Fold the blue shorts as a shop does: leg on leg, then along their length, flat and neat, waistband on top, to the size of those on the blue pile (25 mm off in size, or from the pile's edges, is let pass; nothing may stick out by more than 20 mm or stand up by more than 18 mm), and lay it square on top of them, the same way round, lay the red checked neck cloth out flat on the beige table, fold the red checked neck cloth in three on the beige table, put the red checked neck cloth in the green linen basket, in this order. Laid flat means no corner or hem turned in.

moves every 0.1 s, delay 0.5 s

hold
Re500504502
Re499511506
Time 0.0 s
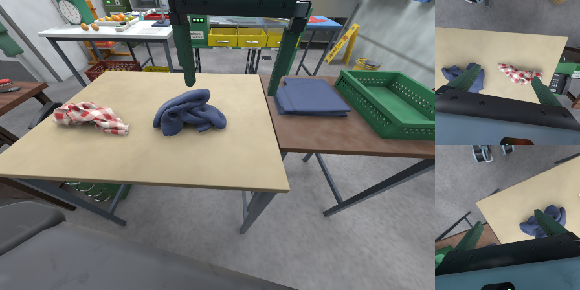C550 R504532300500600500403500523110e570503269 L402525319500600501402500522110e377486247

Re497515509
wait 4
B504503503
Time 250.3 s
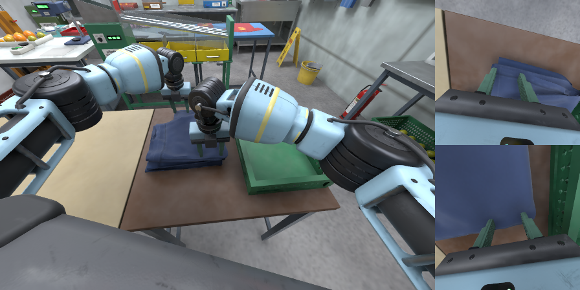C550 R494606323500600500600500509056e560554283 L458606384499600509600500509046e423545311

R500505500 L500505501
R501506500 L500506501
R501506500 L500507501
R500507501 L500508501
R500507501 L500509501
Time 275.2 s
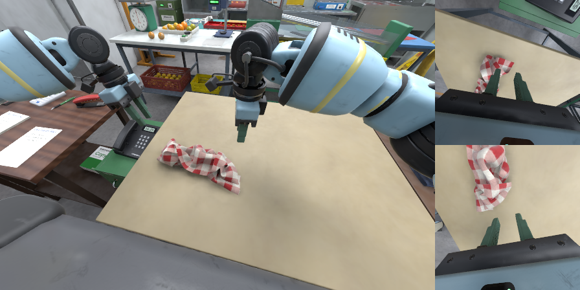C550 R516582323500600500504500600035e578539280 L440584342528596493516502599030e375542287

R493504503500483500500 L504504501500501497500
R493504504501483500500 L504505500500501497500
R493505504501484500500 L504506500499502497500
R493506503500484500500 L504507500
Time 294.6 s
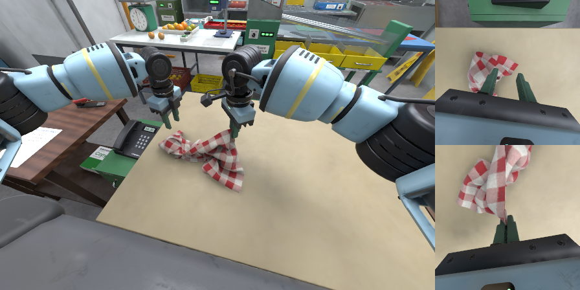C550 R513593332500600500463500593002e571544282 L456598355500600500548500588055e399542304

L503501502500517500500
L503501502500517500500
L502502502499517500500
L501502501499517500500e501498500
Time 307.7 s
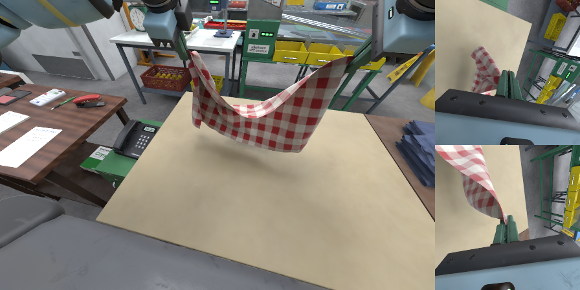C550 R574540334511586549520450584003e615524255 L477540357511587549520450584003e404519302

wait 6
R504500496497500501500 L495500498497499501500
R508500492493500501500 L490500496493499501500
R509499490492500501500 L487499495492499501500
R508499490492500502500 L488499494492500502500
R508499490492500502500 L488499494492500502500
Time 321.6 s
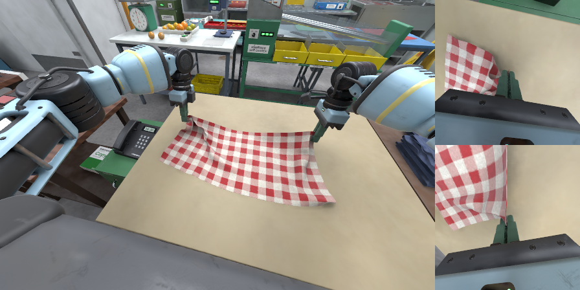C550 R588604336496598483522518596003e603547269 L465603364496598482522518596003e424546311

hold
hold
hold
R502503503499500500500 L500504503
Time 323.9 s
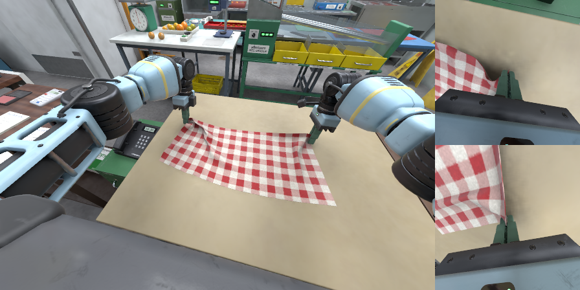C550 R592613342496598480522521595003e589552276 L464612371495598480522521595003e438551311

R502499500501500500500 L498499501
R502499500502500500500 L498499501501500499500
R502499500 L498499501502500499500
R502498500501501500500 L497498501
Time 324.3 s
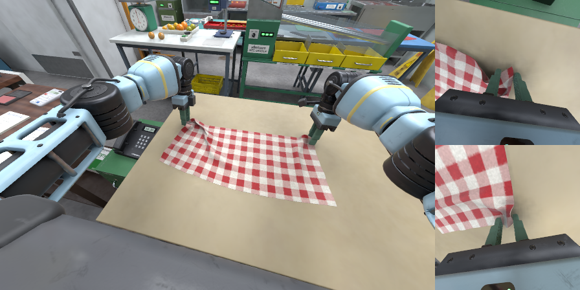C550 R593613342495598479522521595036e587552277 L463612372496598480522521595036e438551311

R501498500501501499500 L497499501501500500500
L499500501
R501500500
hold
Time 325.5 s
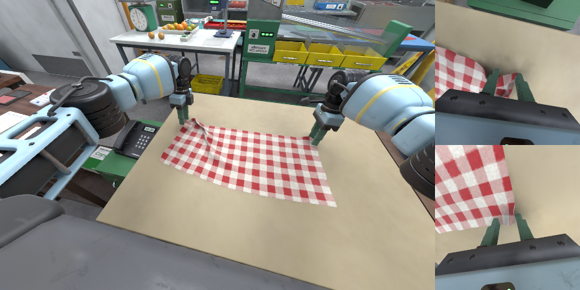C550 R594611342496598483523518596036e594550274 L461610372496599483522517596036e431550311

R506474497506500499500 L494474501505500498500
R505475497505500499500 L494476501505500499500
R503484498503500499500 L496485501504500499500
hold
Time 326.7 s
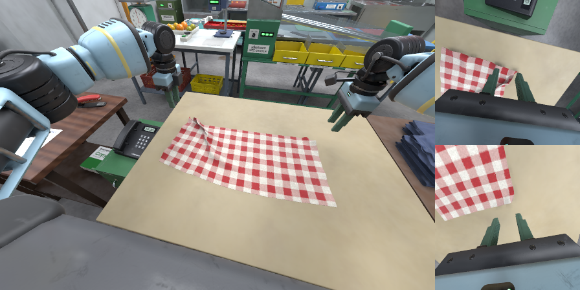C550 R599590340500600500523500597036e610540264 L456588373500600500523500597036e414539309

R493506502508514496500 L502508481
R494508502508514496500 L502508482500501500500
R495509502508513495500e503499497 L501510483500501500500
R495510502508513495500 L501511484500502500500
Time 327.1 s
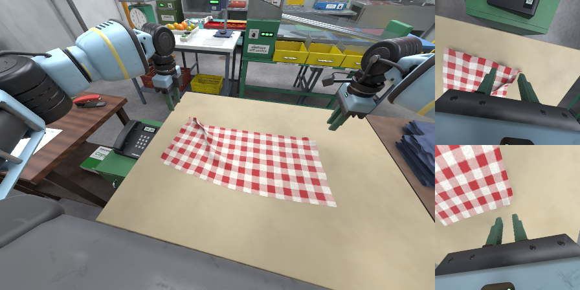C550 R597591340504600506532493594019e613540262 L457589368500600501524499597061e408539307

R497510502508514495500 L502513486
R498512502508514495500 L502514487499501500500
R499513501507513496500 L501515488499502500500
R499514501507513496500 L501516489
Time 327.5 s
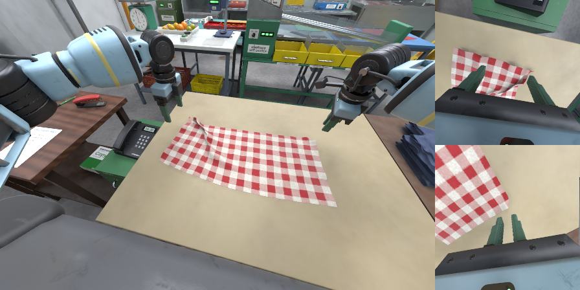C550 R594593341513598517549479584019e614541260 L458592359500600500526500597090e403540305

R500517501506510496500 L501518491500501499500
R500521501504506497500 L501522492e496507498
R501526502502503499500 L501528493500501500500e497509498
R501529502 L501531495e499511499
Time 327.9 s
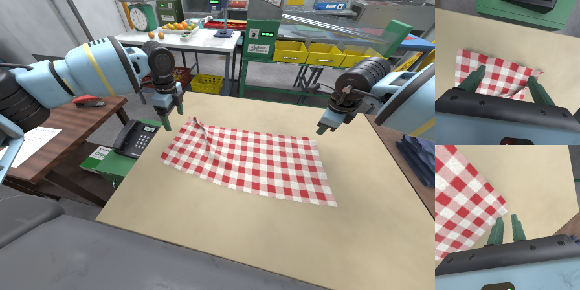C550 R593597342524594524563466570019e614542260 L458597353499600500528500596090e400543304

R501520501 L500522497500501500500
hold
hold
hold
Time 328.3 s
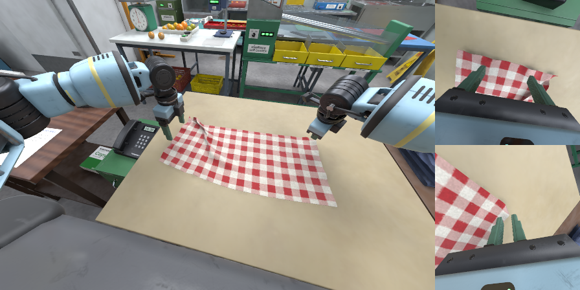C550 R593606342532591528569458559019e613546261 L459606350500600500529500596090e398546303

hold
hold
hold
hold
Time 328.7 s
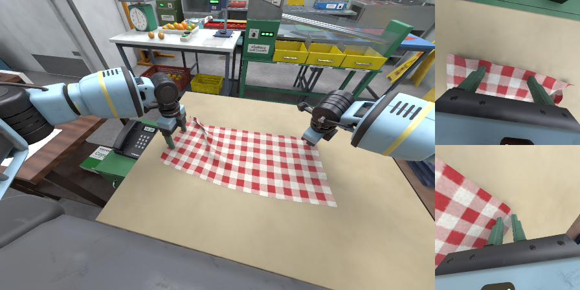C550 R593612343532591528569458558019e613548262 L459613349500600500531500595090e398549303

L500500501
hold
L500500500
hold
R500501500
R500502500 L500501500
R501503501 L500502500
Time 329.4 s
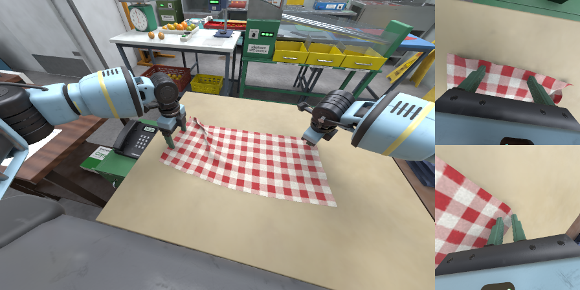C550 R593612343532591528569458558019e613548262 L459613349500600500531500595090e398549303

R501503501 L500503500
R501503501 L500503500
R501503501 L500503500
R501504501
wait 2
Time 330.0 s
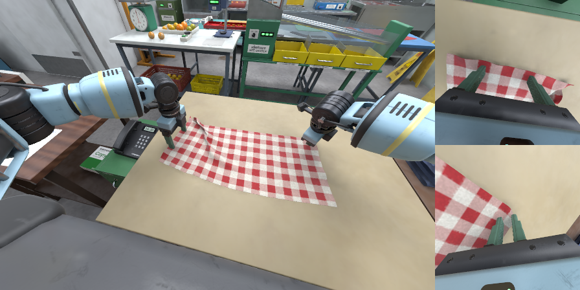C550 R594613343532591527569458558018e613549262 L459614349500600500531500595090e398549303

R500504500499500501500 L499503499
R499503498497500503500 L498502496499499500500
R497504497495501505500 L497502494499498500500
R497504497495501505500 L496502494499497501500
R497505497495500506500 L496502494
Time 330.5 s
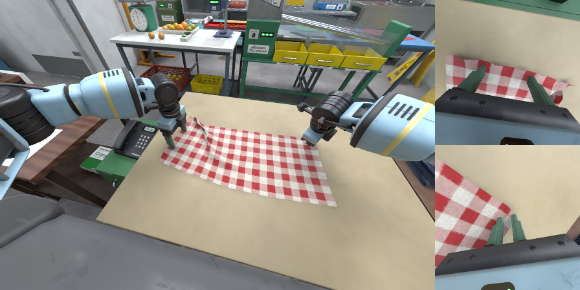C550 R594613343532591528569458558018e613549262 L459614349500600500531500595090e398549304

R497505497494500506500 L496502494500498500500
R497505497494500507500 L497503494
R497505497494500507500 L497503495499498500500
R498505497494500507500 L497502495
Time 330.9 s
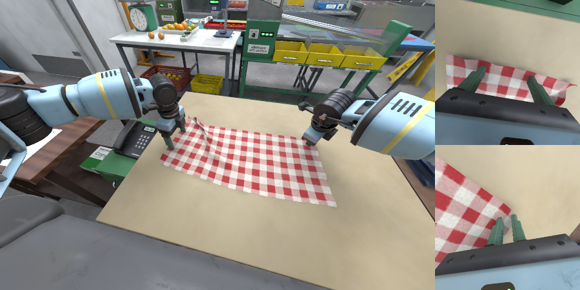C550 R593613342527594523572465560018e612549262 L458614347500600500528500596090e396549303

R497504498493500507500 L496502495499498501500
R497504498493500507500 L496503495
R497504498494500508500 L496503495499498500500
R497504497494500508500 L496502494
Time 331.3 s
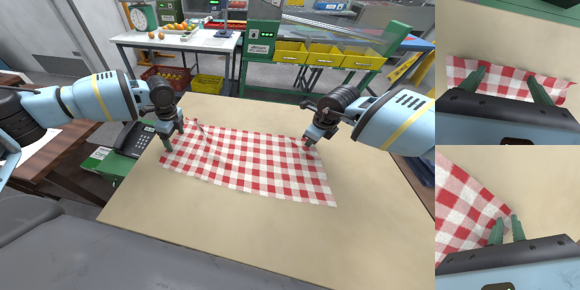C550 R592614341518597515575477562018e611550263 L457614345500600500526500597090e394549302

R498504497494500507500 L496502494499498500500
R498503498495500505500 L497503495
L498502497
hold
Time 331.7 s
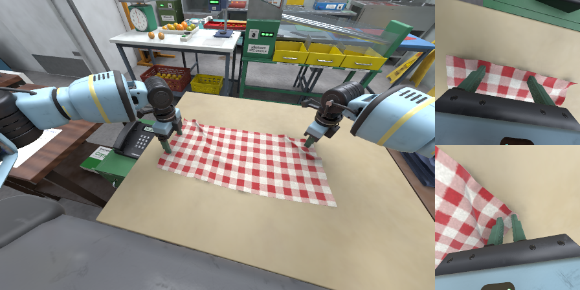C550 R591615341507600506577490563018e609551264 L455614343500600500523500597090e393549301

hold
hold
hold
R501502501 L499503499
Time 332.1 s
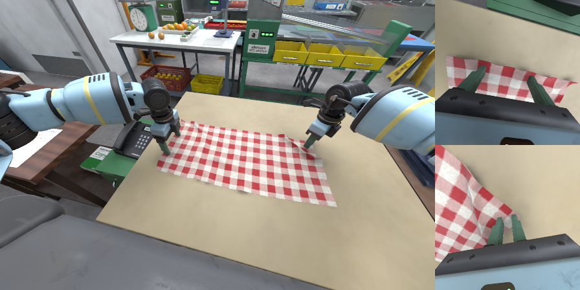C550 R590615340500600500577500564019e608552266 L454614341500600500522500598090e391549300

R503503503 L498503499
R504503504 L497502498
R505503504500499501500 L496503498
R505503503 L496503498
R505503503500500500500 L496502498
R504503504 L496503498499500501500
R504503504 L497503499
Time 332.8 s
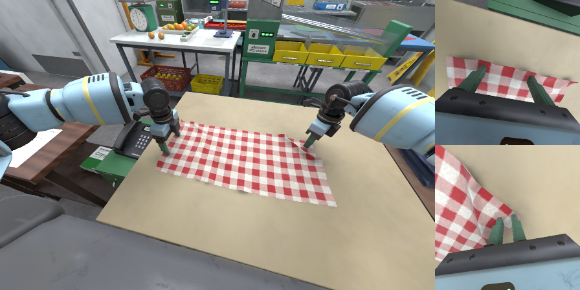C550 R591615341500600500577500564018e607552266 L454614341500600500522500598090e390549299

R505503504 L497503498
R505503504 L496502498
R503503503
R502503501
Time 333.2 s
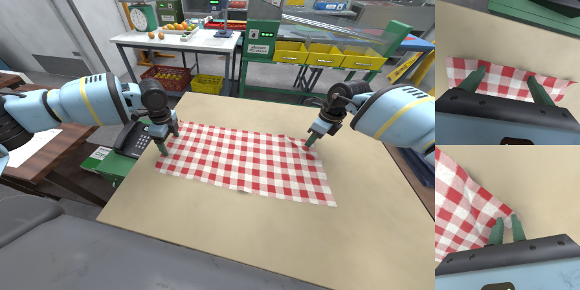C550 R592615342500600500577500564018e606552267 L453614341500600500522500598090e389549299

hold
hold
hold
R501504500 L499504499
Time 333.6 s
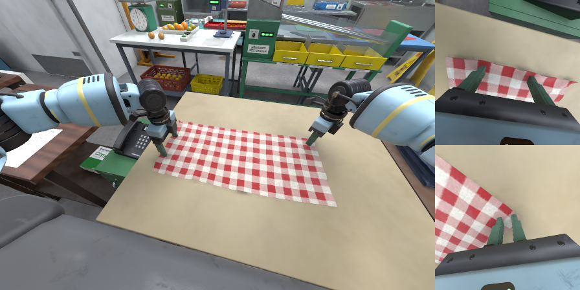C550 R594615343500600500577500564018e605552268 L452614340500600500522500598090e389549298

R501505500 L499505499
R500506500
L499506500
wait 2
R501491500 L500491502499504501490
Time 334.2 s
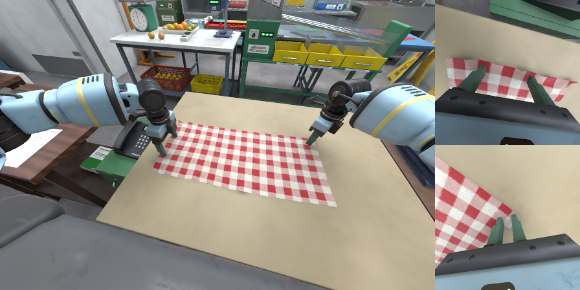C550 R594615344500600500577500564018e605552268 L452614340500600500522500598090e388549298

R502477500 L501478505499508501490
R502473500500500500500 L503477508500512500464
R502481498 L503487509500515500500
R502488499 L504493513499516500500
R502490500 L505494516499516500500
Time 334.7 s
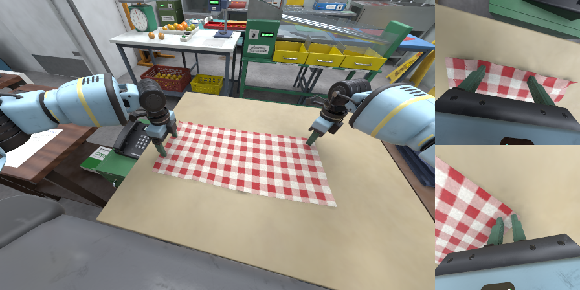C550 R594614343500600500577500564019e605552268 L451613340499600500524501597082e389549298

R502492499 L506495517500516500500
R502492499 L506496517500516500500
R502493498 L506497517500517500500e515496508
R502494499 L506498518500517500500
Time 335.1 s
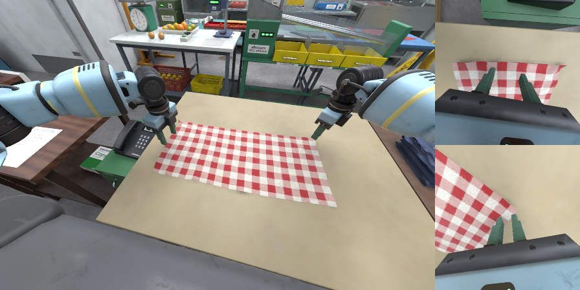C550 R595605343500600500577500564019e606548267 L453606345499600499543501590046e391546300

R503495499 L506498518500516500500
R503495499 L507499517500516500500
R503495498 L506499517500517500500
R503496498 L506499515500517500500
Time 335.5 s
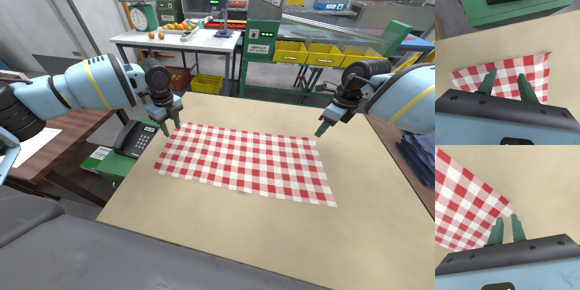C550 R596602343500600500577500564019e607546267 L455604352499600499564501577046e397546303

R503495498 L505500513500516500500
R503495498 L505501512500516500500
R503495499 L504500511500516499500
R502495499 L505500510500517499500
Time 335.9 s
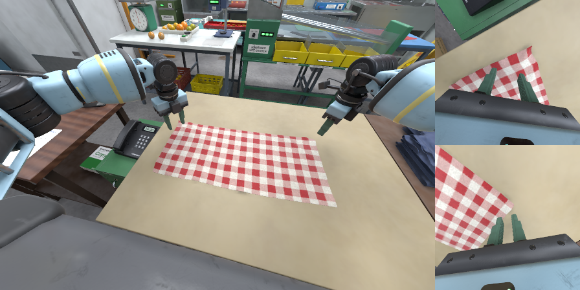C550 R597599342500600500577500564019e607545266 L458603359499600499581501559046e404545306

R502495498 L504501509500516500500
R503495498 L504501508500516500500e510497503
R503496498 L504500508500516500500
R503496498 L504500509500517500500
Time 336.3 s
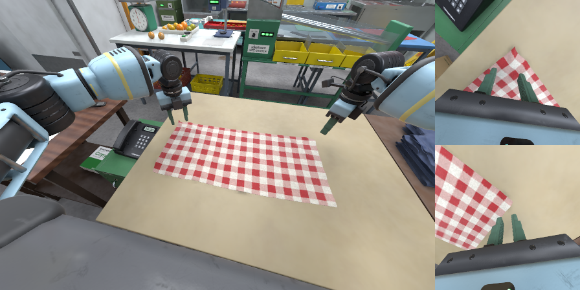C550 R598597341500600500577500564019e608544265 L460603365499600499593501538046e410546308

R503496498 L504501508500517500500
R503496498 L504502507500516500500
R503496498 L504503506500516500500
R503497499 L504503505500515500500
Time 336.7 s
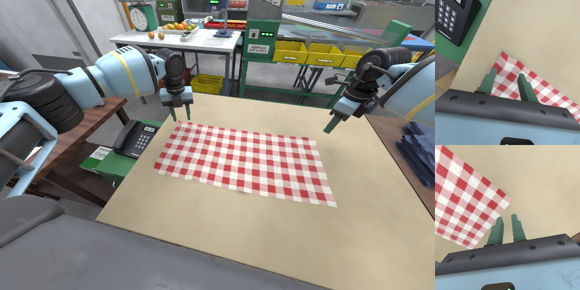C550 R599595341500600500577500564019e609543265 L462603368499600499599501514046e414545309

R502498499 L503502503500510500500
hold
R500500500
hold
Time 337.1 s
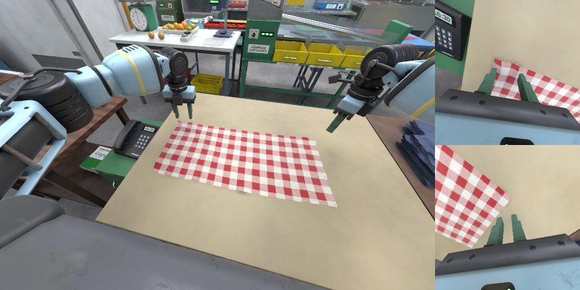C550 R601593340500600500577500564019e610542264 L464604371499600499599501490046e419546310

hold
hold
L495507499500501499492
L492515499501502499500
L493521499501502499500
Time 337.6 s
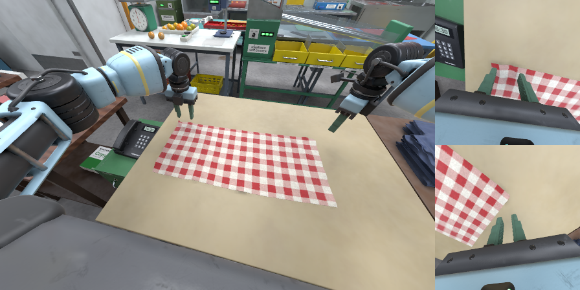C550 R601593339500600500577500564019e611542263 L464604372499600499598501481046e420547310

L498520499500502500500
L500513500
L500505500500501500500
hold
hold
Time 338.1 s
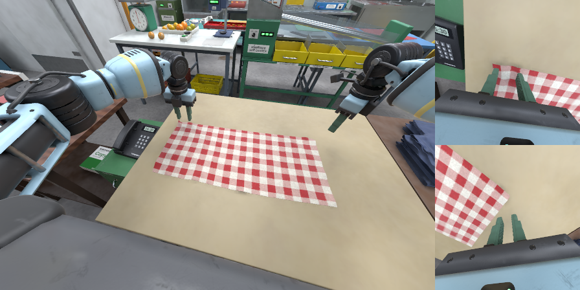C550 R601593340500600500577500564019e611542264 L462608372500600500598500479038e417549310

hold
L500501500
L500504500
L500506500
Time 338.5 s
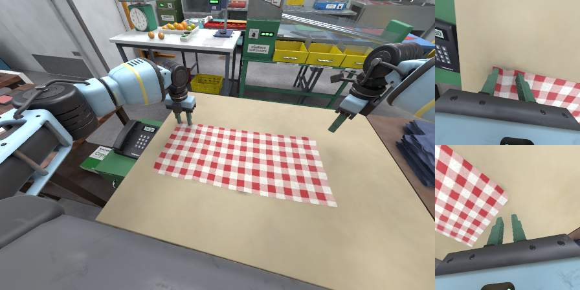C550 R601593340500600500577500564019e610542263 L462613372500600500597500477038e417551310

L500506500
L500507500
hold
hold
L499492499
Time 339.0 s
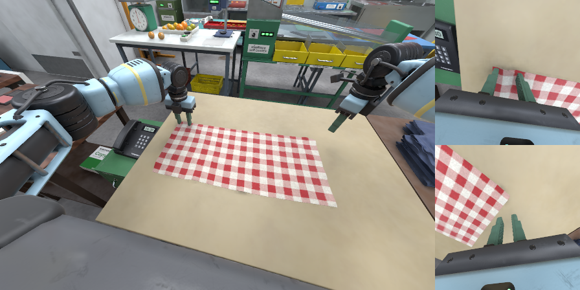C550 R601593340500600500577500564019e610542264 L462614372500600500597500477038e417552310

L498476498
L498465499
L498464498500499501500
L499466498e499482500
L499469499e500481500
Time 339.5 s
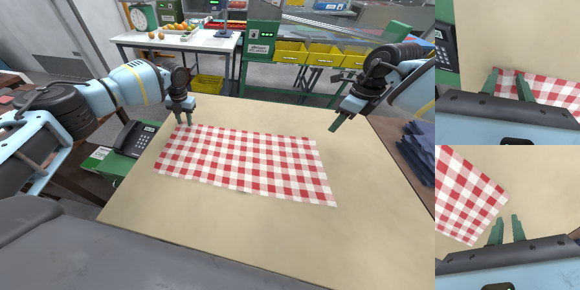C550 R601593340500600500577500564019e610542264 L462613372500600500597500477038e417551310

L499480499
hold
hold
hold
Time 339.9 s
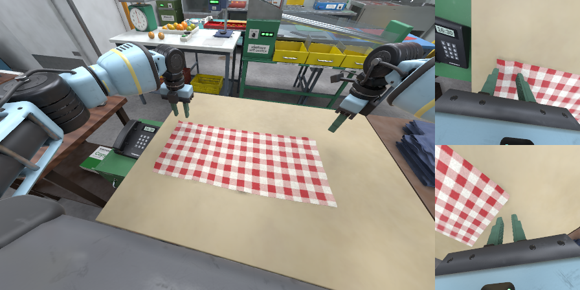C550 R601593340500600500577500564019e611542264 L461598371500600500598500478038e415544309

L500500500
hold
hold
hold
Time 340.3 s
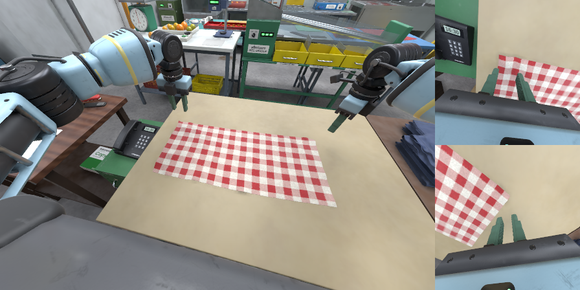C550 R601593340500600500577500564019e610542263 L461593371500600500598500478038e415541309

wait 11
R481497491500504500514 L503500498500500500494
R462495482500508500500 L507500497500499500500
R453494478500509499500 L509500496
R454495479500510500500 L509500496500499500500
R453496480499510500500 L509500496500499500500
R453497480499510500500 L509500496
R453497480500510500500 L509500496500499500500
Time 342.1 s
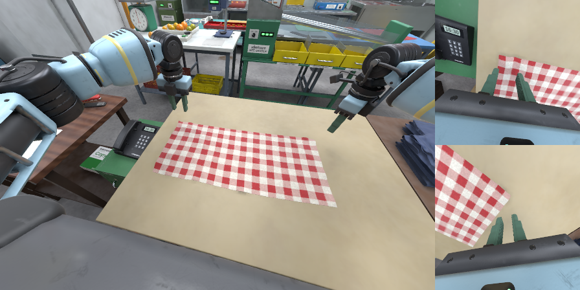C550 R596593337500600500579500561032e612542262 L462593370500600500598500478032e415542309

R454498481500510500500e492496506 L508500496500498500500
R453499481500510501500e488496510 L509500495
R453500482499510501500e485498512 L509501495500499500500
R453501483500509500500e481499514 L509501496500499500500
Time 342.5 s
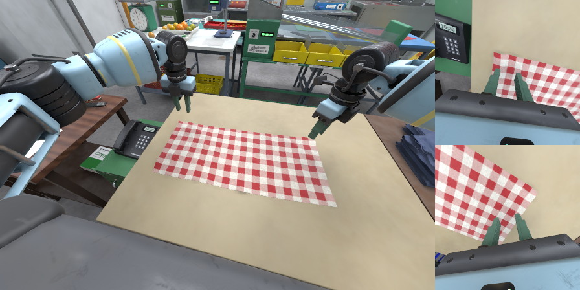C550 R576591329501600500587500549033e612541262 L466593369500600500598500480032e417542310

R453499484501509500500 L509499497501498499500
R452501483501508500500 L508501495
R453503484500508500500 L508502495501498500500
R452503485500508501500 L509501496501498500500
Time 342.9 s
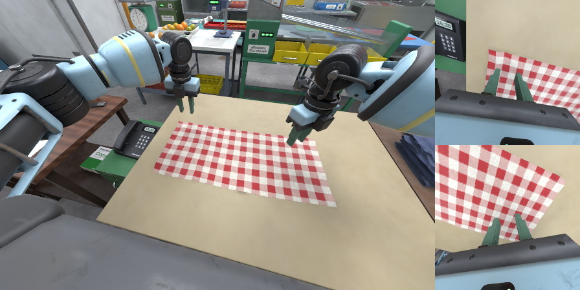C550 R555590320500600500593500536033e607540266 L469593366499600500598501481032e418542310

R453504485501508501500 L509502496501498500500
R452505485501508500500 L509502495501498499500
R452505486501508500500 L508502495
R452506487501508500500 L508503496501498500500
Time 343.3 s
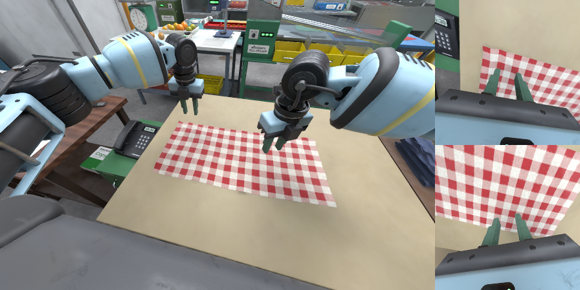C550 R535590314501600501597499524033e597540273 L473594365500600501599500484032e419542310

R452507487501507500500 L509503495501498500500
R452508487501507501500e460498508 L509503495501498500500
R451509487501508501500e459500506 L508503495501498500500
R452509488502508500500 L509503495501499500500
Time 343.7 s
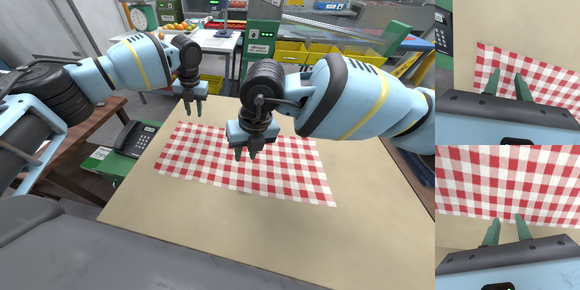C550 R514592308501600502599499512033e583540279 L477594363500600502599500487032e420543310

R454509489501507500500 L508503495501499500500
R471505493501504500500 L505501497501499499500
hold
hold
